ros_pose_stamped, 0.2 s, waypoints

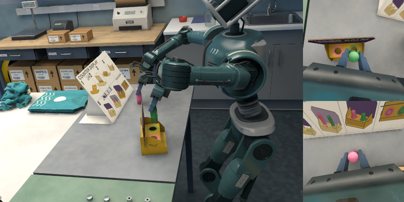R 494 -292 75, 42 -1 -91, -3 -100 -1, 29. L 395 92 170, 41 -9 -91, -22 -98 -1, 29. Base. Camera 309 1268 781, 7 -89 -44, -100 -3 -9
right_pose: {position: {x: 0.4940, y: -0.2918, z: 0.0749}, orientation: {x: 0.976, y: -0.017, z: 0.217, w: 0.000}}
right_gripper: {position: 0.0287}
left_pose: {position: {x: 0.3949, y: 0.0917, z: 0.1705}, orientation: {x: 0.971, y: -0.107, z: 0.215, w: 0.021}}
left_gripper: {position: 0.0287}
base: {forward: 0.0000, left: 0.0000, turn_left: 0.000}

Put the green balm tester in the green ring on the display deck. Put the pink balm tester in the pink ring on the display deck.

right_pose: {position: {x: 0.4934, y: -0.2921, z: 0.0751}, orientation: {x: 0.976, y: -0.010, z: 0.217, w: 0.000}}
right_gripper: {position: 0.0257}
left_pose: {position: {x: 0.4003, y: 0.0768, z: 0.1505}, orientation: {x: 0.969, y: -0.109, z: 0.219, w: 0.025}}
left_gripper: {position: 0.0254}
base: {forward: 0.0005, left: 0.0002, turn_left: -0.001}
